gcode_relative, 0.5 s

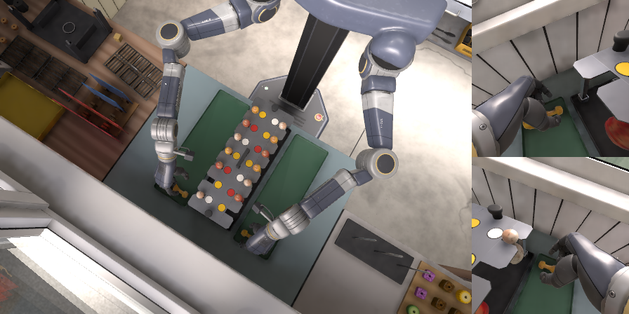R 702 -147 112, -1 37 -93, 100 0 -1, 29, tips 15 16 124, 15 77 126, 6 44 74, -10 40 66, -22 39 59. L 724 137 78, -1 -34 -94, -100 0 1, 29, tips 15 -16 124, 15 -77 126, 6 -44 74, -10 -41 65, -21 -39 60. Base. Camera 706 85 1135, -18 -12 -98, -52 85 0

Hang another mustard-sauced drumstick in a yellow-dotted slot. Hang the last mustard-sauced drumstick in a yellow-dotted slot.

T1 G91 G1 X21.2 Y4.5 Z-62.0 A-3.3 B-0.2 C0.0 S28.9
T2 G91 G1 X3.9 Y-1.8 Z-30.3 A1.6 B0.0 C0.3 S28.9
T2 M100 (ring) -0.1 1.1 0.6
